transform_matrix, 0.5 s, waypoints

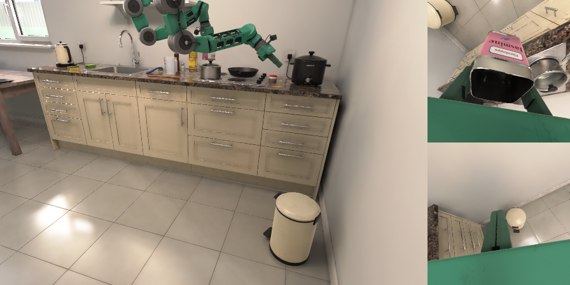R 388 -416 1118, 40 -68 -61, -89 -45 -8, 0. L 328 171 1166, 26 -3 -97, 14 99 1, 73. Base. Camera -606 -1290 1271, 51 76 -41, 84 -55 2
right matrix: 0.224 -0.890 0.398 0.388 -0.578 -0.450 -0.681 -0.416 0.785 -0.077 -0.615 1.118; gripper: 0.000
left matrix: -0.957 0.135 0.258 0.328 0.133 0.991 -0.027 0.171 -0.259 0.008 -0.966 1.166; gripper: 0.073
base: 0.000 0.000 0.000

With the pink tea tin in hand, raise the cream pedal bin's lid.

right matrix: 0.279 -0.880 0.384 0.383 -0.520 -0.474 -0.710 -0.429 0.808 -0.002 -0.590 1.117
left matrix: -0.947 0.196 0.253 0.322 0.189 0.981 -0.051 0.138 -0.259 0.000 -0.966 1.167; gripper: 0.062
